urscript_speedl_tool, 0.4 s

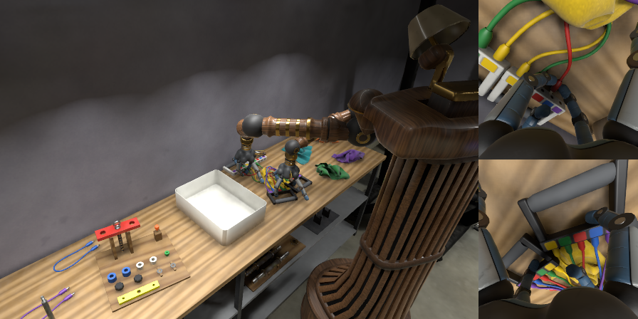R 331 1151 1491, 0 100 0, -70 0 71, 163, tips 0 -148 155, 80 0 179, 0 34 132, -80 0 179. L 91 1152 1635, 0 100 0, 71 0 -71, 163, tips 0 148 155, 16 -1 178, 0 -34 132, -14 0 179. Base. Camera 1170, 3 54 84, 100 -5 0

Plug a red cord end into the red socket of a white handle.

speedl(in_tool([0.000, 0.000, 0.000, 0.00, 0.00, 0.00]), a=5) # right
rq_move(43) # right
set_thumb([0.000, 0.000, 0.000]) # right
set_index([0.000, 0.000, 0.000]) # right
set_middle([0.000, 0.000, 0.000]) # right
set_ring([0.000, 0.000, 0.000]) # right
speedl(in_tool([0.000, 0.000, 0.000, 0.00, 0.00, 0.00]), a=5) # left
rq_move(42) # left
set_thumb([0.000, 0.000, 0.000]) # left
set_index([0.001, 0.000, 0.003]) # left
set_middle([0.000, 0.000, 0.000]) # left
set_ring([0.000, 0.000, 0.000]) # left
set_base([0.000, 0.000, 0.000])
